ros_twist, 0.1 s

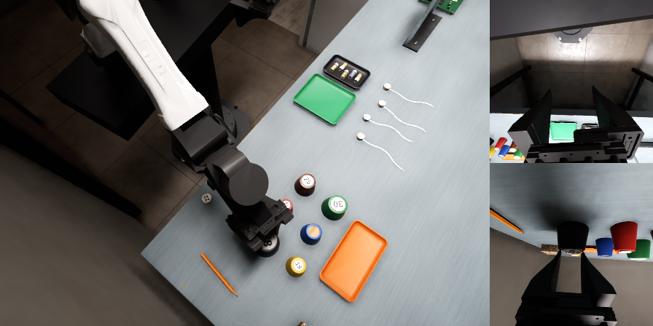R 582 -471 53, 73 -25 -63, 32 95 0, 37. L 265 -10 107, 3 -2 -100, 2 100 -2, 75. Camera 605 -557 611, -23 33 -92, 86 52 -3

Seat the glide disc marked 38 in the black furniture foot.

right_twist: {linear: {x: 0.000, y: 0.000, z: 0.000}, angular: {x: 0.00, y: 0.00, z: 0.00}}
right_gripper: {position: 0.033}
left_twist: {linear: {x: 0.000, y: 0.000, z: 0.000}, angular: {x: 0.00, y: 0.00, z: 0.00}}
left_gripper: {position: 0.075}
